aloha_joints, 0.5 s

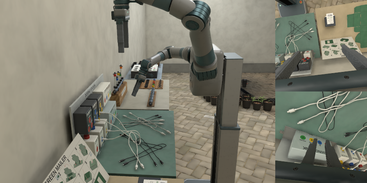R joints 76 68 -90 128 66 -57 45, 544 -270 221, 37 31 -88, -37 91 16, 25. L joints -12 135 28 75 132 -109 8, 479 510 713, 0 0 -100, 0 100 0, 128. Torso joints 826. Base. Camera 288 1671 887, 11 -94 -31, -99 -11 -3
[-0.206, 2.357, 0.494, 1.304, 2.301, -1.901, 0.148, 1.00, 1.323, 1.189, -1.562, 2.239, 1.146, -0.991, 0.793, 0.20, 0.826, 0.000, 0.000, 0.000]

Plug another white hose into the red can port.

[-0.209, 2.359, 0.494, 1.302, 2.300, -1.900, 0.146, 1.00, 1.207, 1.520, -1.611, 2.207, 1.211, -0.655, 0.187, 0.20, 0.826, 0.000, 0.000, 0.000]
